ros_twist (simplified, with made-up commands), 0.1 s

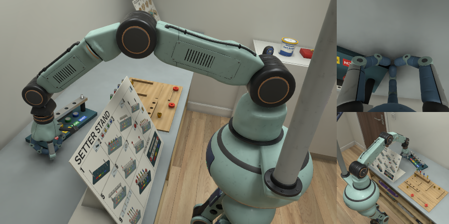R 634 101 3, 1 0 -100, 32 95 0, 10, tips 0 -14 133, 11 6 132, -11 6 132. Base. Camera 172 728 688, 10 -83 -56, -98 -18 10

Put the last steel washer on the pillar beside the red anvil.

twist: {linear: {x: 0.003, y: 0.000, z: 0.052}, angular: {x: 0.00, y: 0.00, z: 0.00}}
gripper: {position: 0.000}
thumb: {thumb_x: 0.000, thumb_y: 0.000, thumb_z: 0.000}
index: {index_x: 0.000, index_y: 0.000, index_z: 0.000}
middle: {middle_x: 0.000, middle_y: 0.000, middle_z: 0.000}
cmd_vel: {linear: {x: 0.000, y: 0.000}, angular: {z: 0.00}}
